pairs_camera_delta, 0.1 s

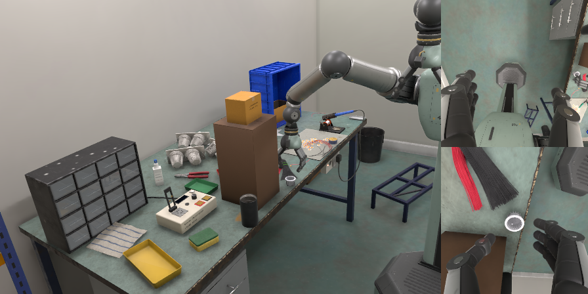R 312 86 1692, 3 97 25, 90 8 -42, 67, tips 0 -43 145, 23 41 146, 0 41 146, -23 41 146. L 575 -144 1078, 10 91 40, -71 -21 67, 126, tips 0 76 145, 23 -74 147, 0 -74 147, -23 -74 147. Camera 870, -10 -91 -40

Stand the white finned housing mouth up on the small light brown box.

R: position x=+1 y=+6 z=+3 rotation rx=+0.1 ry=+0.0 rz=+0.1 grip=+1 thumb thumb_x=+0 thumb_y=+0 thumb_z=+0 index index_x=+0 index_y=+1 index_z=+0 middle middle_x=+0 middle_y=+1 middle_z=+0 ring ring_x=+0 ring_y=+1 ring_z=+0 | L: position x=+0 y=+0 z=+0 rotation rx=+0.0 ry=+0.0 rz=+0.1
